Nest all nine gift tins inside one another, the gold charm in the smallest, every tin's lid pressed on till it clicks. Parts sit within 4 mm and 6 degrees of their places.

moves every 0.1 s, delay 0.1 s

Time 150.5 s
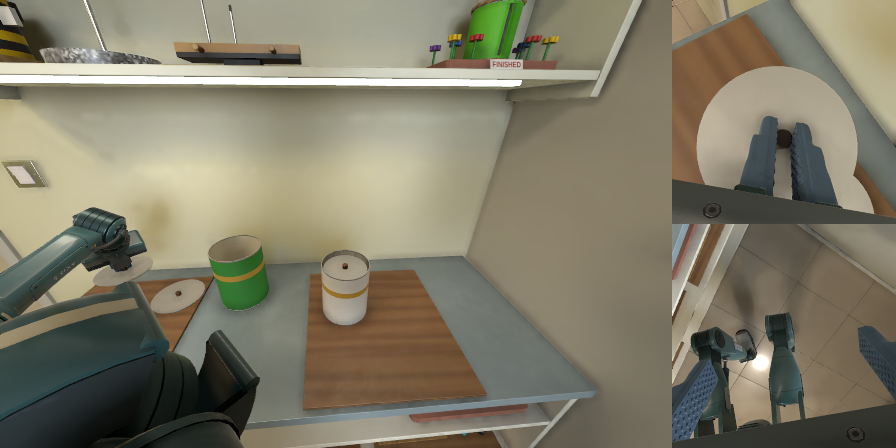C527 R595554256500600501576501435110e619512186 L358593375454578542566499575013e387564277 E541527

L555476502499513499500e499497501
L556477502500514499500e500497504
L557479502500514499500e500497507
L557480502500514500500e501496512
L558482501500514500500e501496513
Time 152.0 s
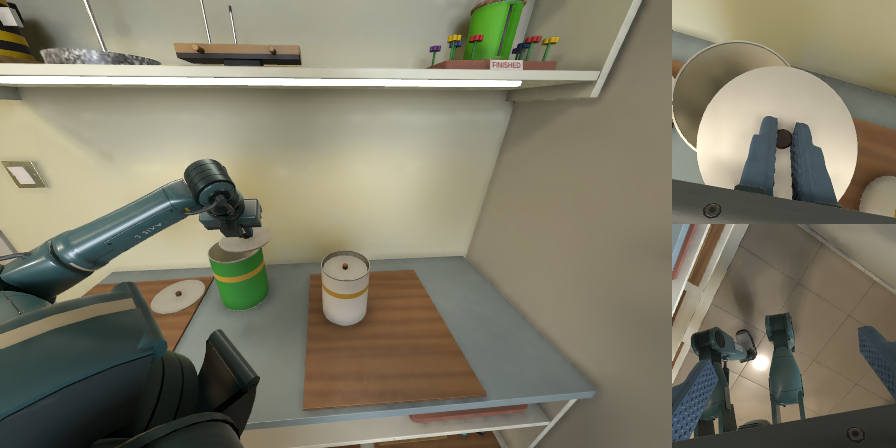C527 R595554256500600501576501435110e619512185 L448568374492578562599500512013e393554303 E541527

L560499495500514500500
L560500495500513500500
L560501495500513499500
L560502494500512499500
L558504493500508500500
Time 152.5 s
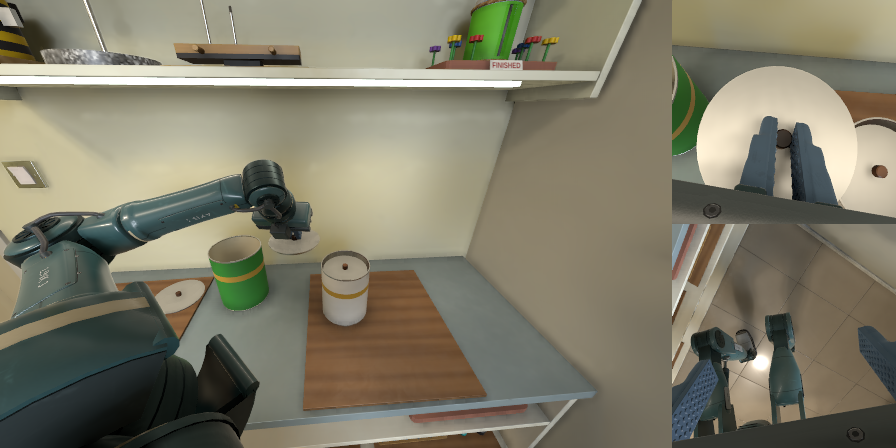C527 R595554256500600501576501435110e619512185 L480568371508578562599500488013e404544321 E541527

L555506493
L544509494
L533511495e528489517
L520510497e516492509
L512505499e509496505
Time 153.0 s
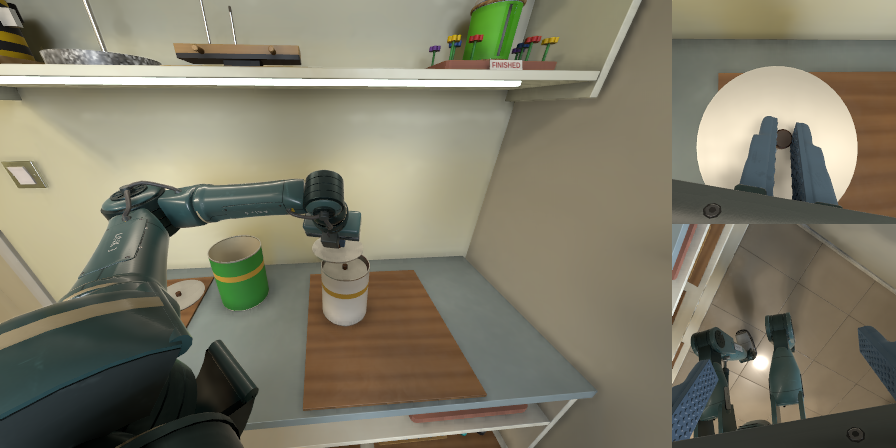C527 R595554256500600501576501435110e619512185 L504572368512579561598500481013e424537335 E541527

L505503499e505502503
Le501502501
hold
hold
L500506500
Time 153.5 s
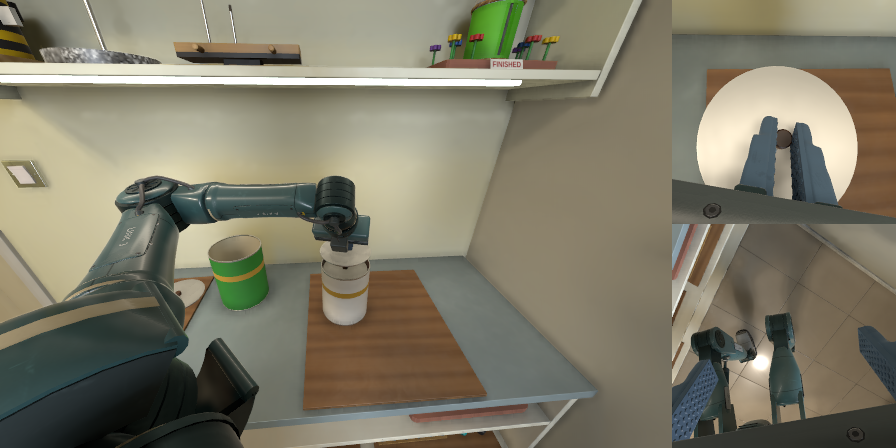C527 R595554256500600501576501435110e619512185 L508574367512578561598500481013e427536337 E541527

L500513500
L501519500
L501520500
L501515500
L500509500
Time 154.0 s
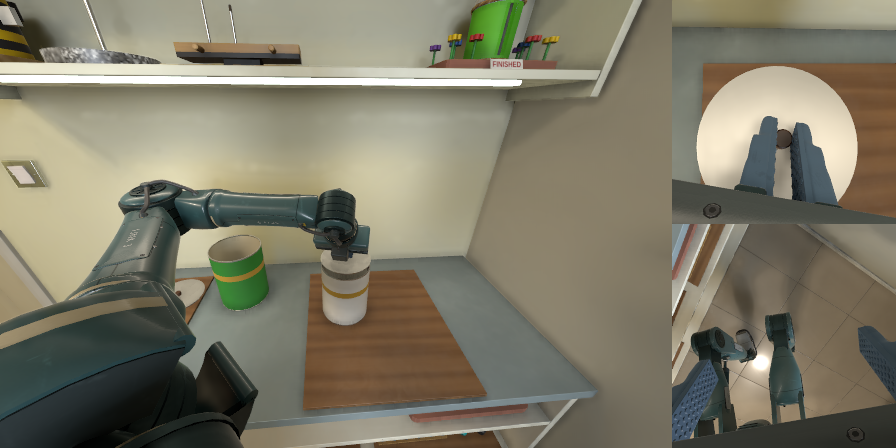C527 R595554256500600501576501435110e619512185 L509580367512578561598500481013e427538337 E541527

L500505500
L500504500
hold
hold
L500506500499500500500
L500511500498500500500
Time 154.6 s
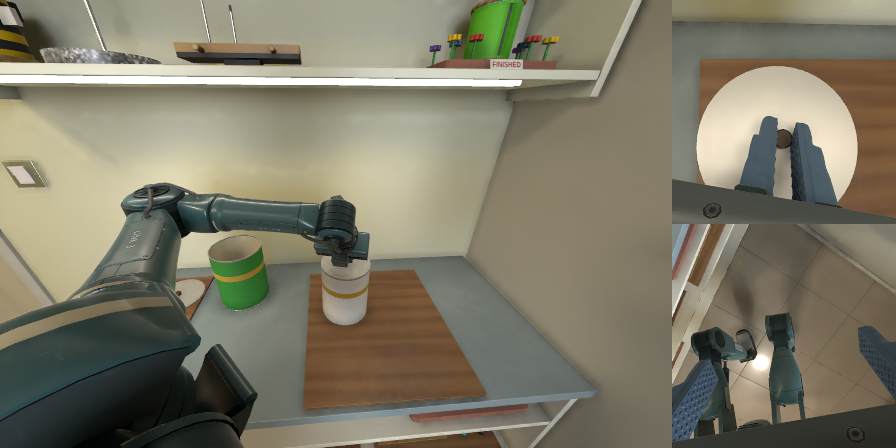C527 R595554256500600501576501435110e619512186 L509583367512578561598500481013e427539337 E541527

L499515500498500501500
L499518500497500501500
L499519500
hold
hold
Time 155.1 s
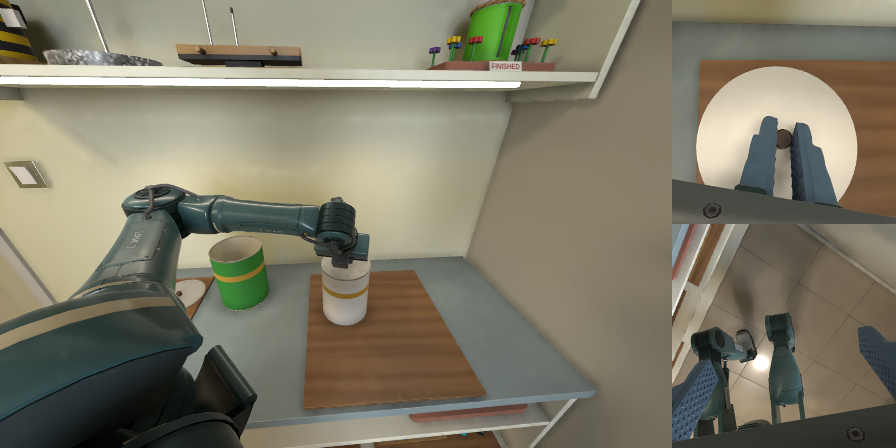C527 R595554256500600501576501435110e619512186 L509584368512578562598499481013e427540338 E541527

L500509500497500501500
L500500500498500501500
L500491500499500500500
L499480499
L495461499
L489450497
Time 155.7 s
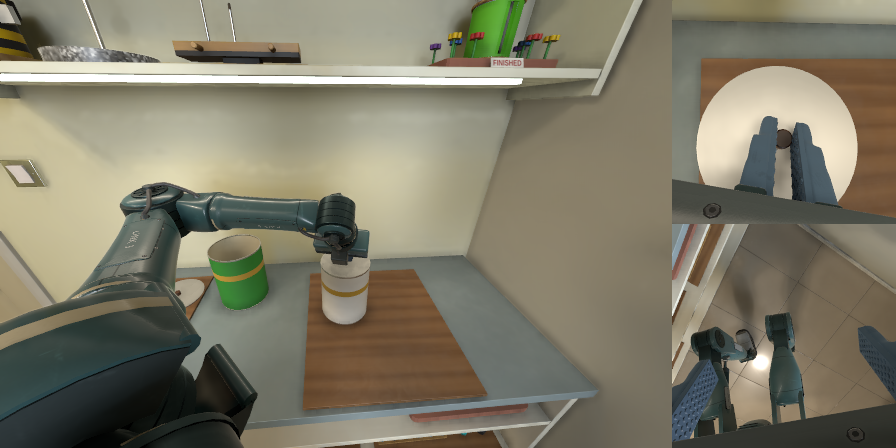C527 R595553256500600501576501435110e619512185 L509582367512579560598500481013e427538337 E541527

L479446497
L469449498501499500500
L460455501501496500500
L455460505501492500500
L452465509501491500500
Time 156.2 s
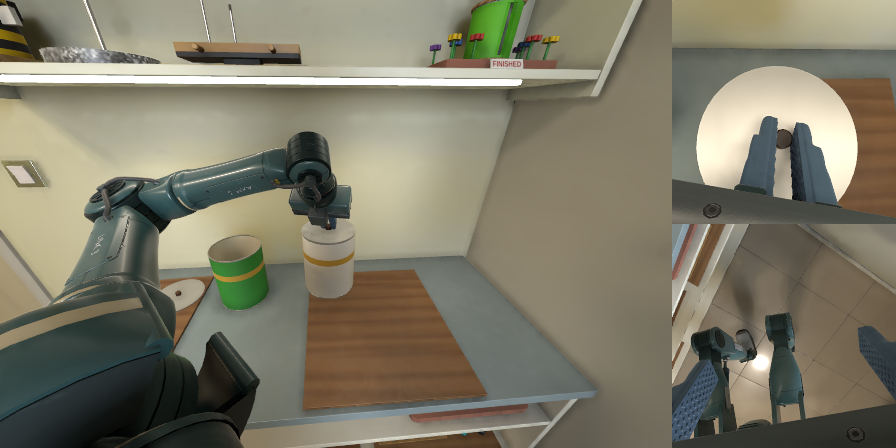C527 R595553256500600501576501435110e619512185 L496557366511579560599500483013e418536332 E541527

L450468512501491500500
L448471514501491500500
L448474514501491500500
L448476515501490500500
L448479516501490500500
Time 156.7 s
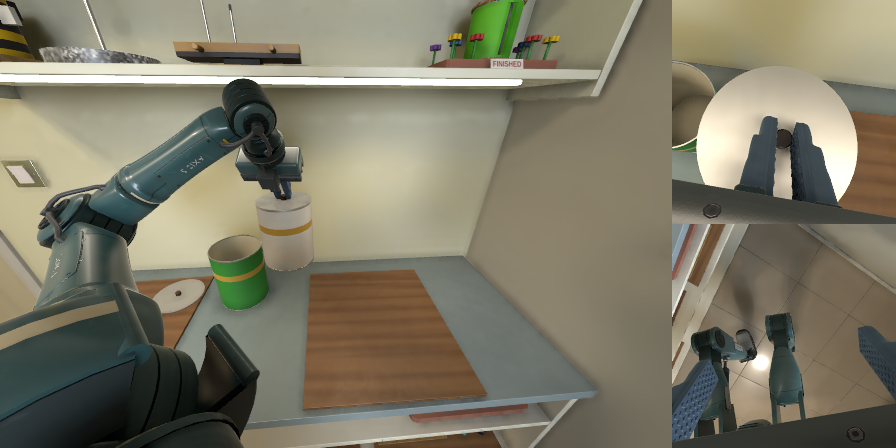C527 R595554256500600501576501435110e619512185 L470541373501579561600500499013e408540324 E541527

L446483517501491500500
L445488516501491500500
Re500500501 L447496513501491500500e488515486
L453504509501492500500
L468509505
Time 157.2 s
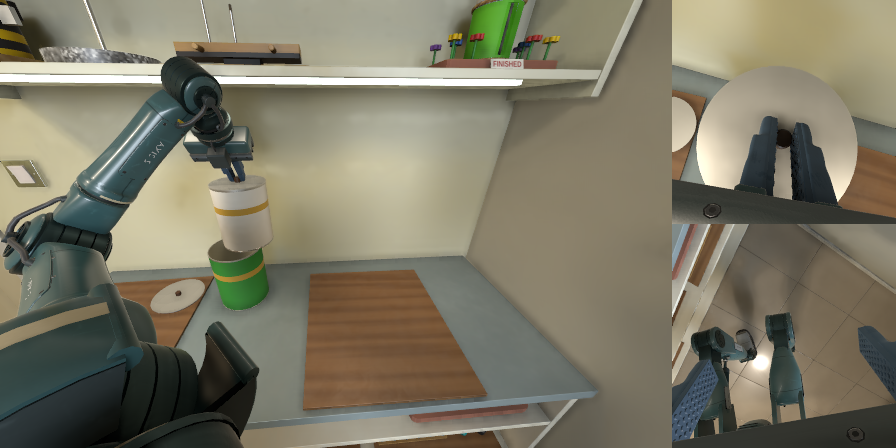C527 R595554256500600501576501435110e619512185 L441535381490579561599500515013e402545318 E541527

L483511502500498500500
L495506500
hold
L501497499501500500500
L501497499
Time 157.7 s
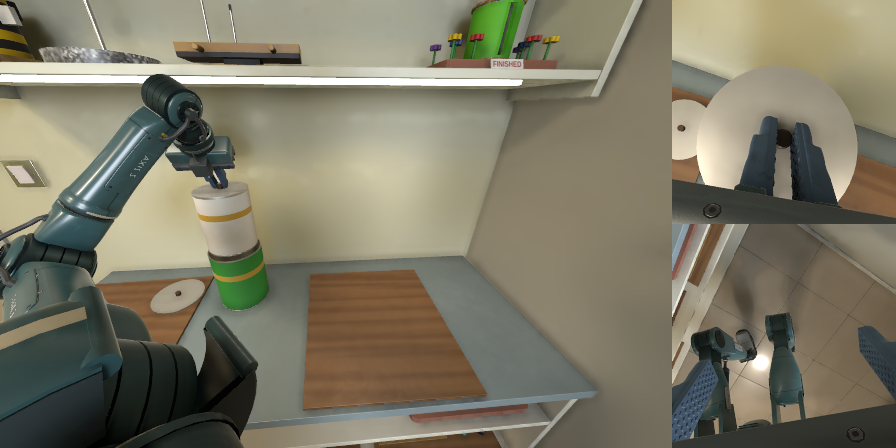C527 R595554256500600501576501435110e619512185 L432539383488578561598500520013e399549313 E541527

L501498499
L501501499
L501505499
L500508499
L500510499
L500515499
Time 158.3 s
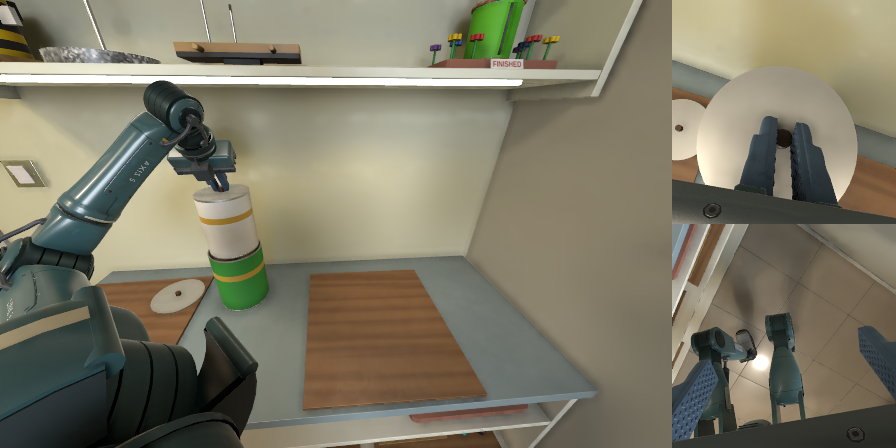C527 R595554256500600501576501435110e619512185 L432542383488578561598499520013e398550312 E541527

L501521499
L500528499e493513486
L500532498e493514485
L500533499e492512483
L500534499e494510485
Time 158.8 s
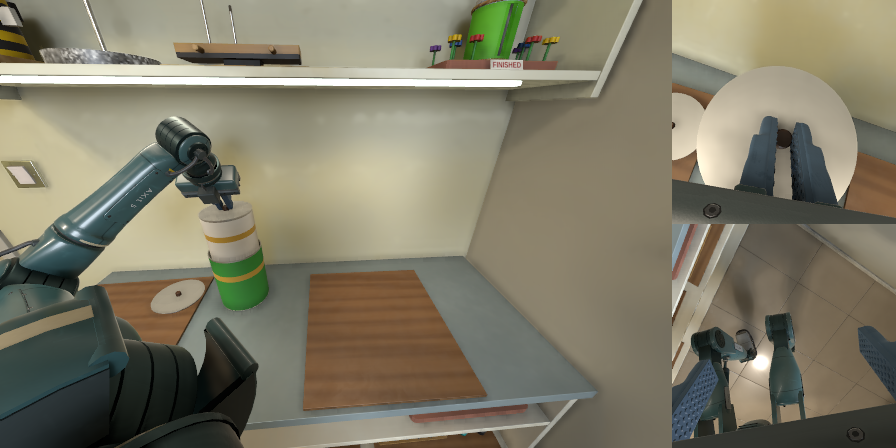C527 R595554256500600501576501435110e619512185 L432553383488578561598499520013e395556305 E541527

L500533499e495509486
L500534498e495508486
L501533498e495506486
L501532499e496505488
L500527499e497504490
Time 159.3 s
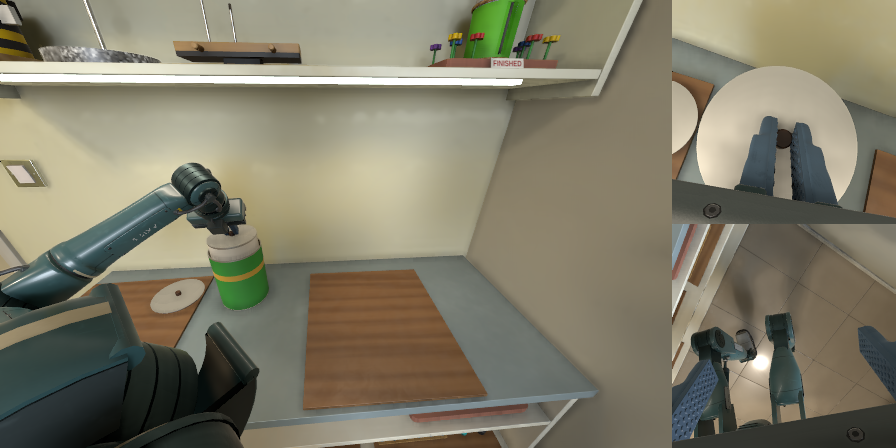C527 R595553256500600501576501435110e619512185 L432574383488578561598499520013e392560297 E541527

L500520499e498504493
L500510499e499500497
L500505499500500500510e500501499
L500501499500500500505
hold
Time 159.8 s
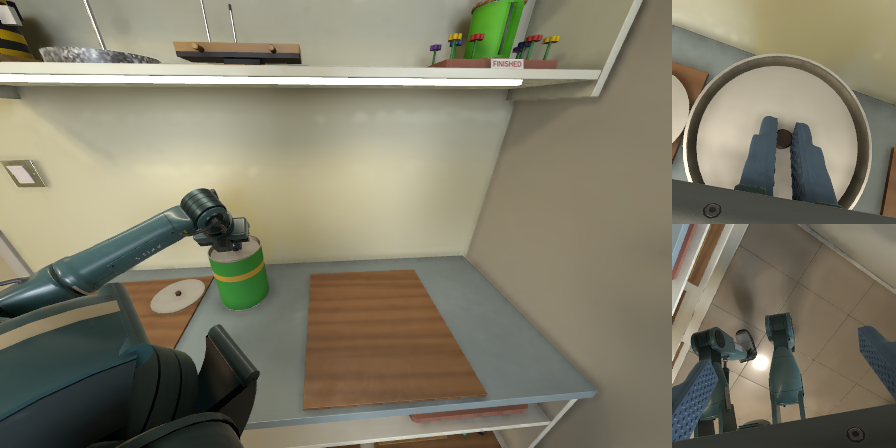C527 R595554256500600501576501435110e619512185 L432584383488578561598499520016e391561294 E541527

hold
L500501500
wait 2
L500492500500500500507
L499483499
L494478498499499500500
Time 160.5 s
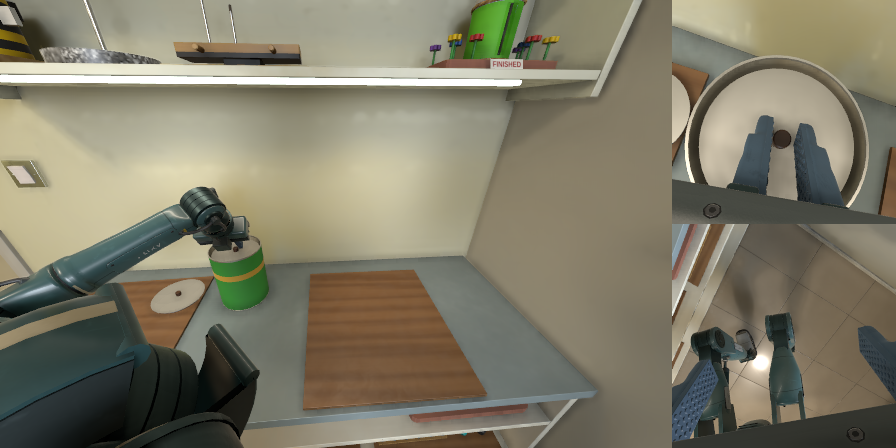C527 R595554256500600501576501435110e619512185 L432582383488578561598499520023e391561295 E541527

L485479497496498500500
L469485495493496499500
L455494493490495497500e499505493
L446507493488494496500e498506490
L446517494487493496500e498504492
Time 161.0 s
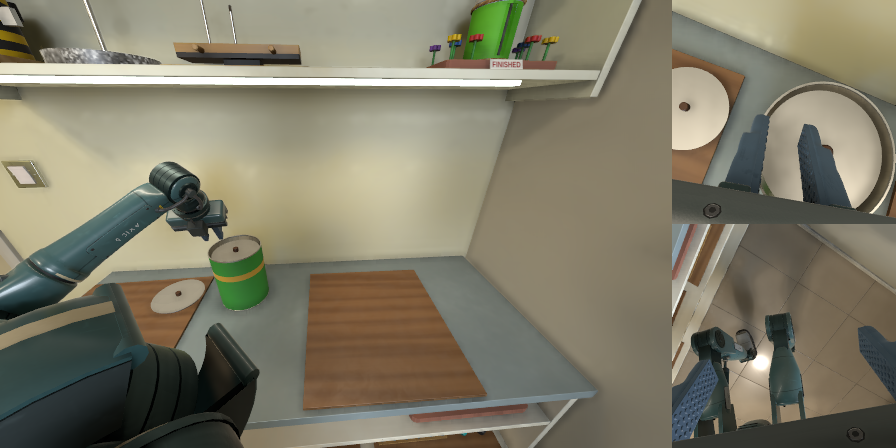C527 R595554256500600501576501435110e619512186 L420575381487584553597500525025e390561294 E541527

L449527495486493496500e498502493
L454535495487493496500e499501496
L459542496487493496500e500501499
L464546497487493496500e501500503
L470548498488493495500e502499507
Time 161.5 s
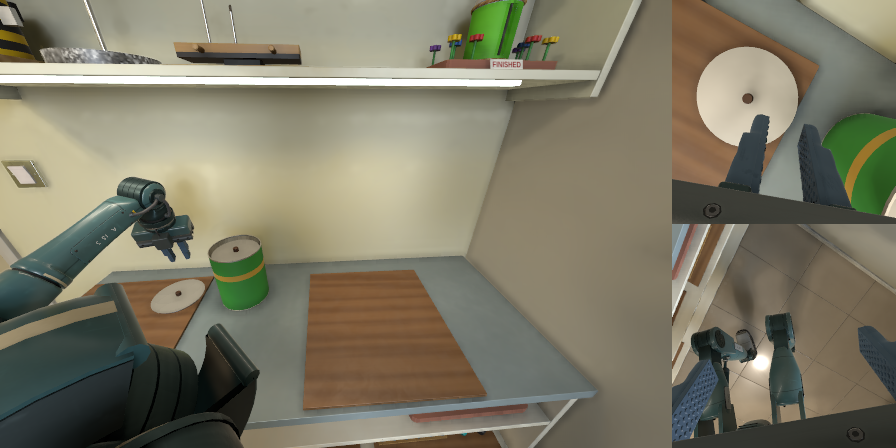C527 R595554256500600501576501435110e619512186 L393592378490596527593499538025e390562291 E541527

L475547498489494495500e503499509
L483537499493496497500
L492525500497498499500
L498512499
hold
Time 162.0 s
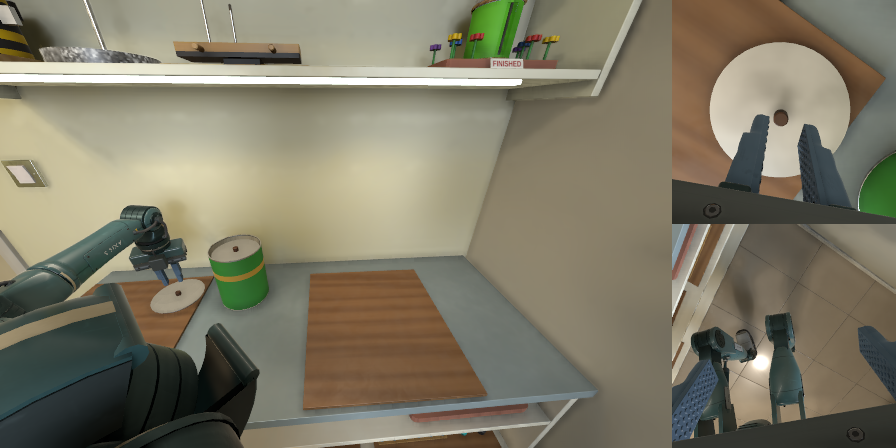C527 R595553256500600501576501435110e619512186 L383611377494599513589500545025e391562295 E541527

L500500500
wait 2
L500505501
L499511501
L499518500
L500522500500500500496e502506501
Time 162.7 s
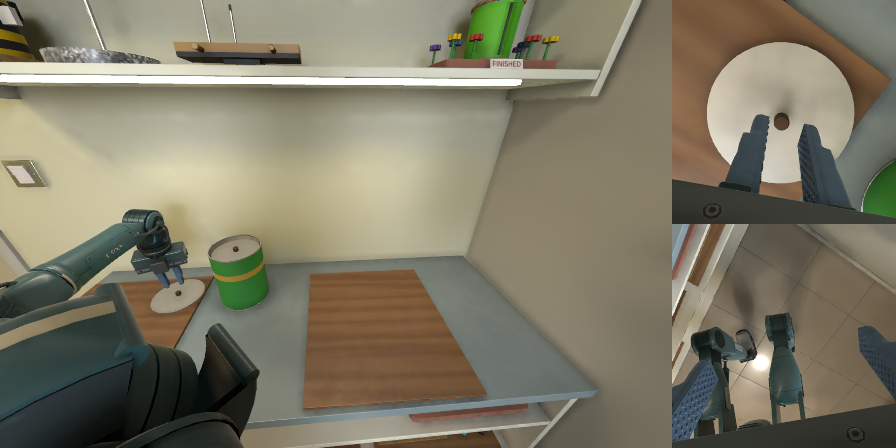C527 R595553256500600501576501435110e619512186 L383614378493599514589500545025e391562295 E541527

L501520500
L500514500
L499507500
hold
hold
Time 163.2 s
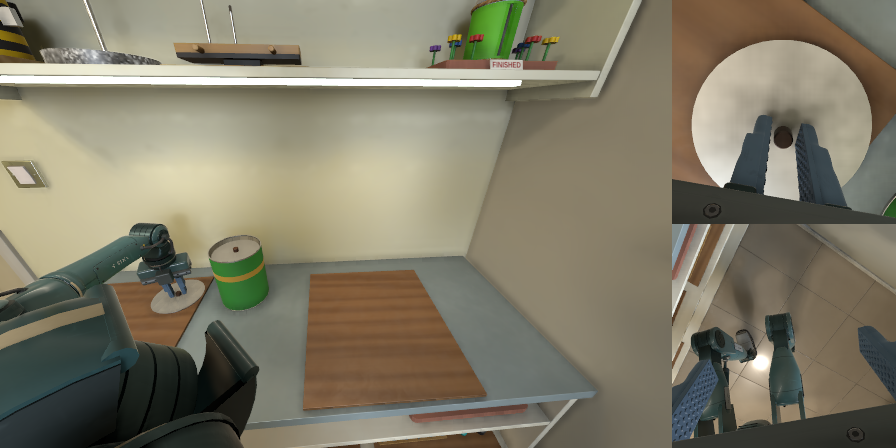C527 R595554256500600501576501435110e619512186 L383622378493599513589500545021e392564295 E541527

L501500500500500500480
hold
hold
hold
hold
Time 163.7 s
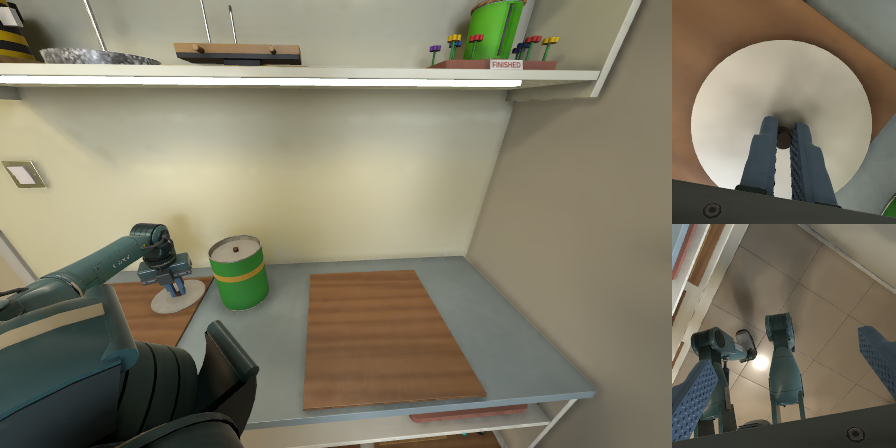C527 R595554256500600501576501435110e619512186 L383622378494599514589500545012e392564295 E541527

hold
L499492500
L500483500
L501469500500502500500e499497500
L502459499500503500500e499496501
L504451498500504500500e499494502
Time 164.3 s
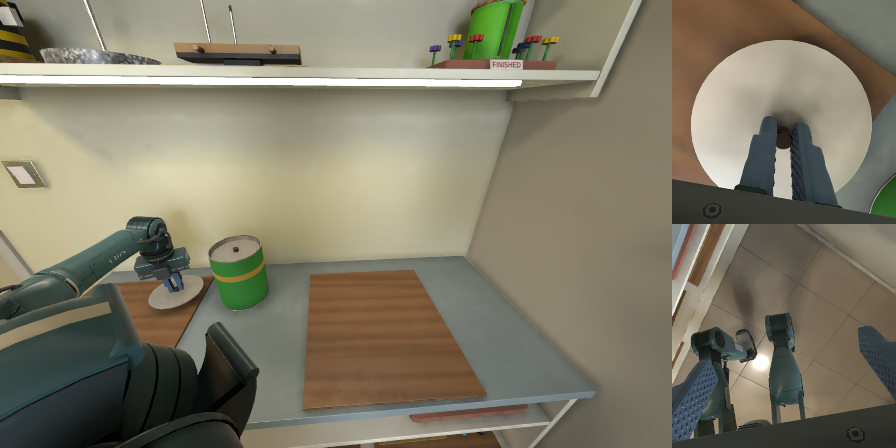C527 R595554256500600501576501435110e619512185 L383618378494599514589500545013e391563295 E541527

L507449497500505500500
L511448496500506500500
L515450495500506500500e497480503
L521453494499506500500e496473500
L528456494499506500500e497471501
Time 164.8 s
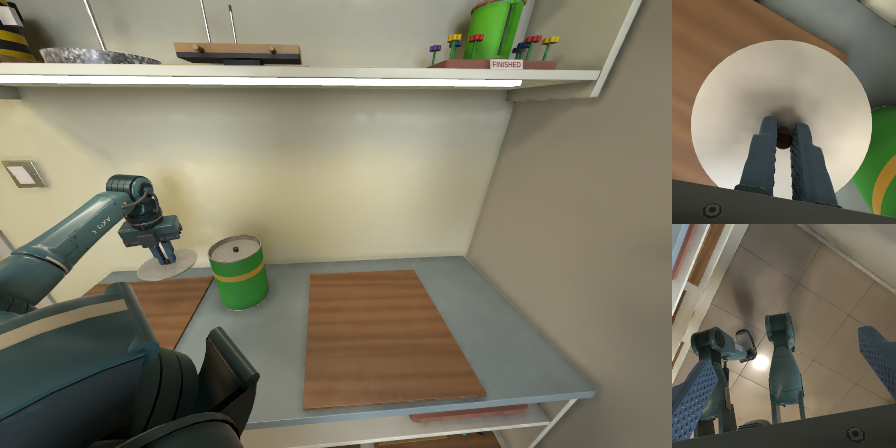C527 R595554256500600501576501435110e619512186 L388589376495599515593499536013e390557295 E541527

L536461496500506500500e499473504
L541467499500506500500e501477508
Re500501500 L546475504500506500500e505478513
L549483508500505500500e509482519
L551494513500504500500e512493525
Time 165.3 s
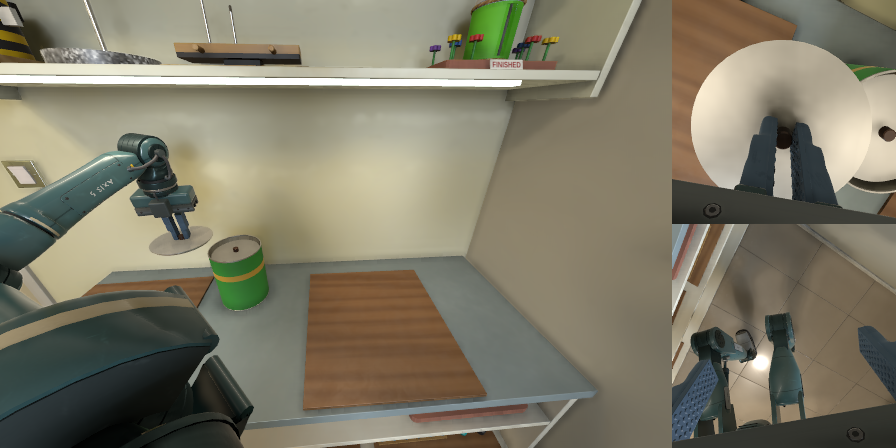C527 R595554256500600501576501435110e619512186 L407570374496599515597500525013e390544299 E541527

L549502516500504500500
L542510516
L533515514
L519516508
L508514504
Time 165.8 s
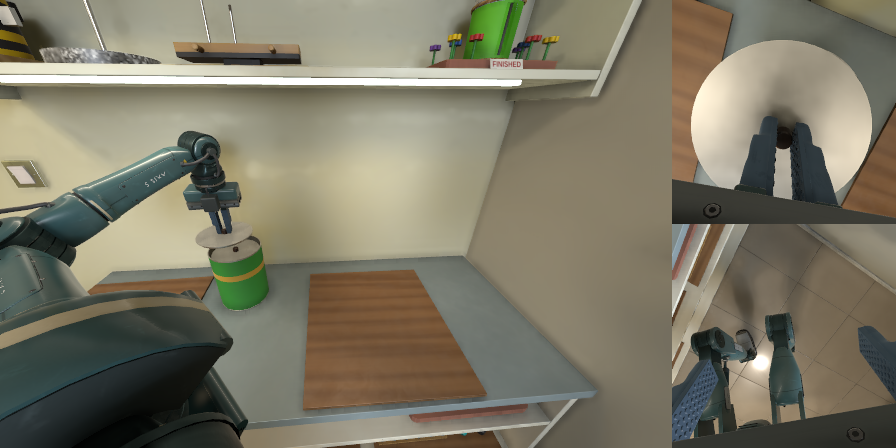C527 R595554256500600501576501435110e619512185 L429571381497599515598500520013e397542311 E541527

L501509501
hold
hold
hold
L500503500
L500508500500500499500
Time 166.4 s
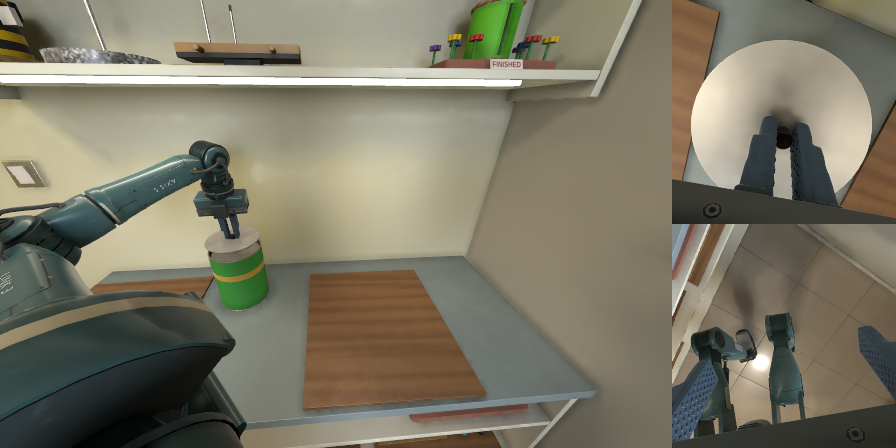C527 R595554256500600501576501435110e619512186 L432576383497599515598500520013e397542311 E541527

L500512500
L500513499
L500510499
L500507500
L501504500
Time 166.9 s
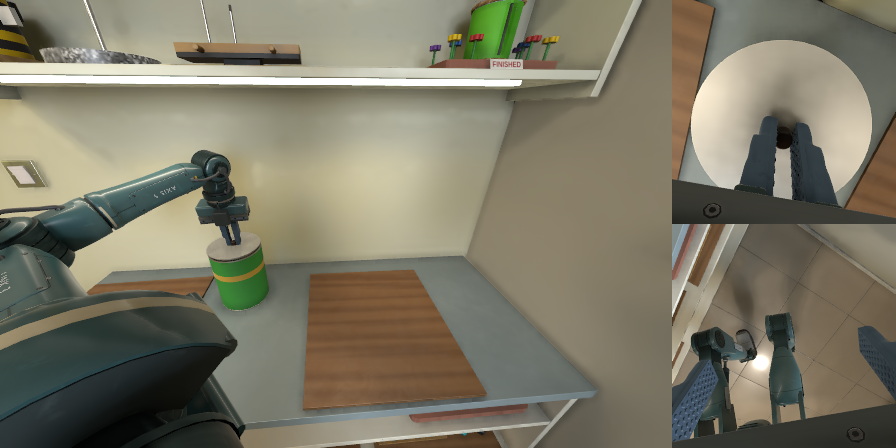C527 R595554256500600501576501435110e619512186 L432581382498599515598499520013e396541310 E541527

L501503500
L500502500
hold
hold
L500506500
L500511500499500500500
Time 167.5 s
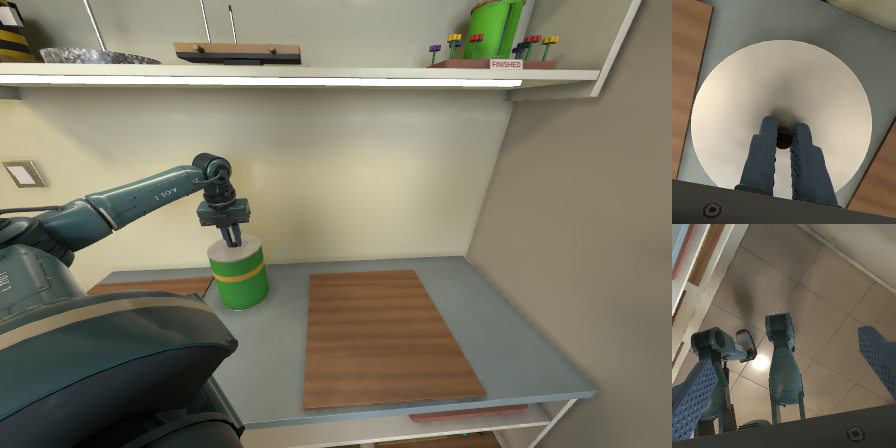C527 R595554256500600501576501435110e619512186 L432582382498599515598499520013e396541310 E541527

L500515500
L500518500
L500519500
L500518500
hold
hold
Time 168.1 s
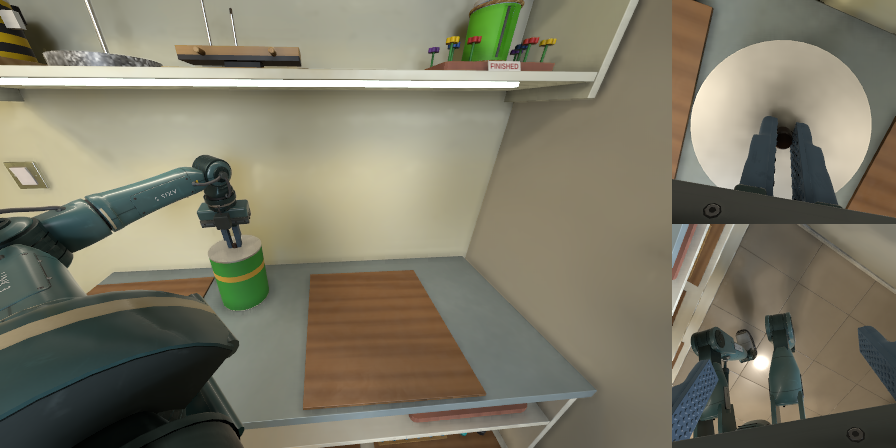C527 R595554256500600501576501435110e618512186 L432583383498599516598499521013e396541311 E541527

L500509500
L500502500498501500514
L500500500499500500500
hold
L499500499500500500500
L500498500
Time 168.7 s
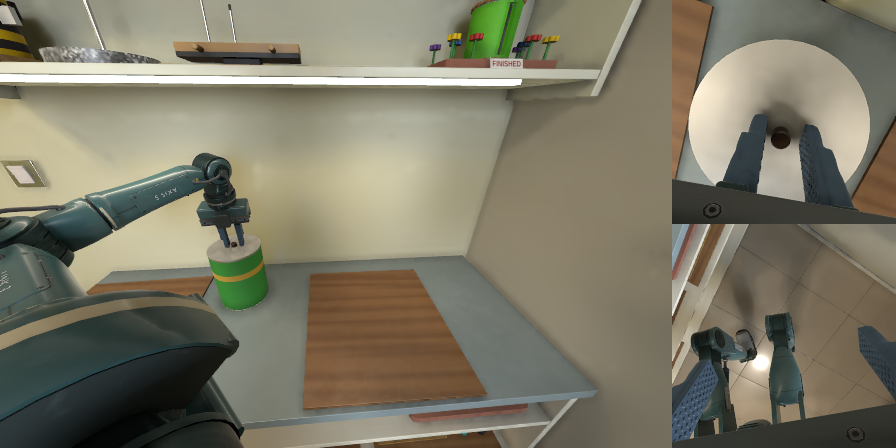C527 R595553256500600501576501435110e619512185 L432582382498599515598499521027e396541310 E541527

L500492500
L501484499
L502477496
L503474489
L507474475e495502493
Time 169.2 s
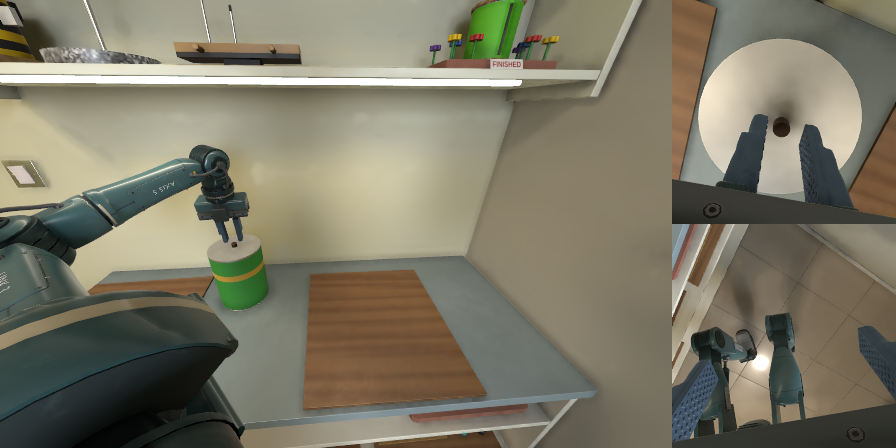C527 R595553256500600501576501435110e619512186 L432577382498599515598499520027e397541310 E541527

L510476461e492503487
L512483453e488498478
L513490452e487490474
L510494461e490486477
L507496475e494488484
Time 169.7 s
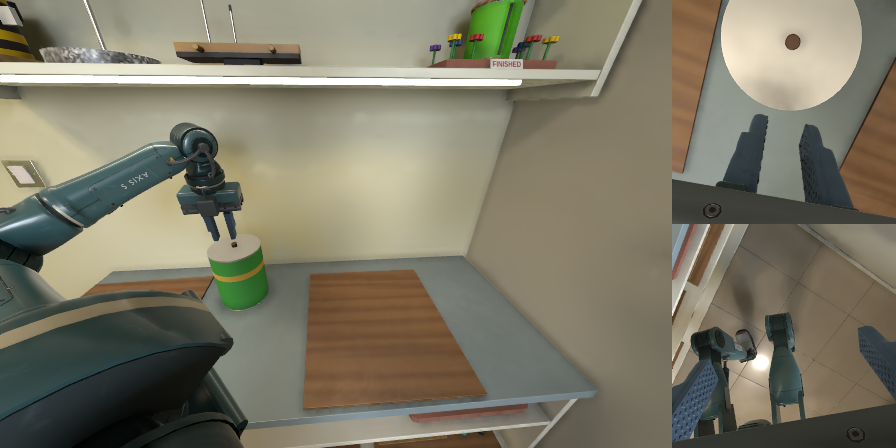C527 R595554256500600501576501435110e619512186 L437566363498599515598499520027e392540302 E541527

L503498488e497494492
Le499497497
hold
L500501500
hold
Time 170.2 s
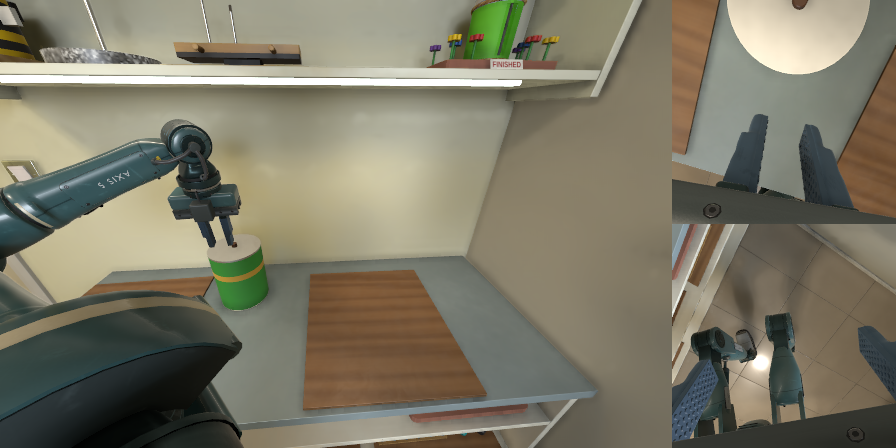C527 R595554256500600501576501435110e619512186 L439565356498599515598499520027e390537298 E541527

hold
hold
hold
hold
hold
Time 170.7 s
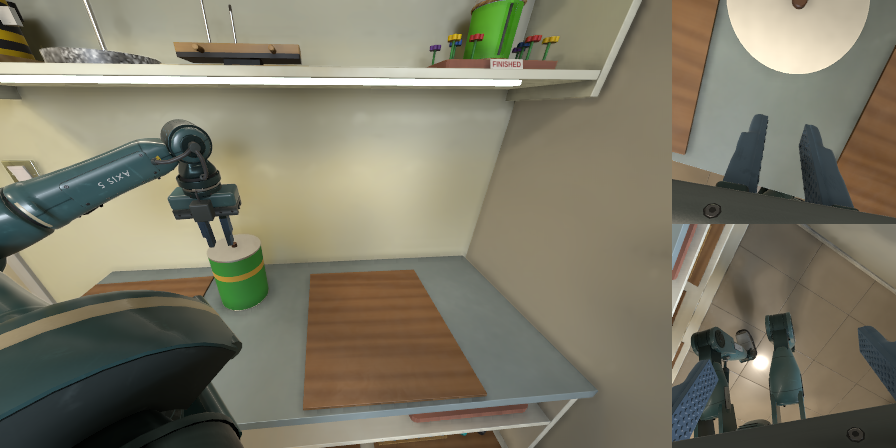C527 R595554256500600501576501435110e619512186 L439565356498599514598499520027e390537298 E541527

hold
hold
hold
hold
hold
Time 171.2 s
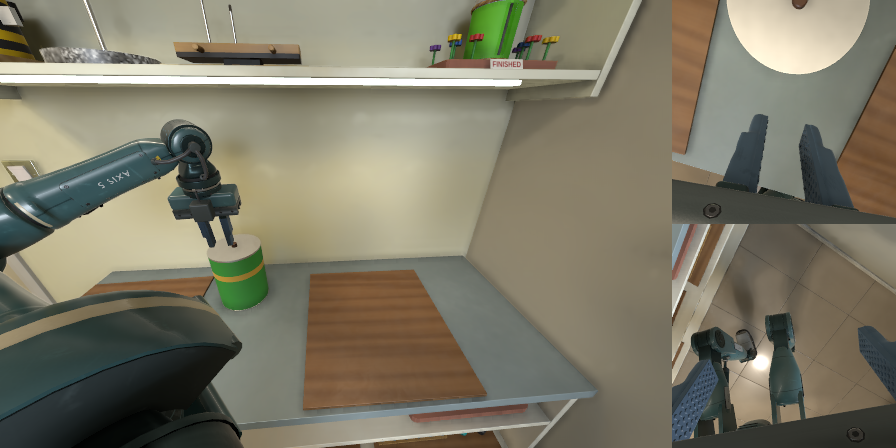C527 R595554256500600501576501435110e619512186 L439565356498599515598499520027e390537298 E541527

done
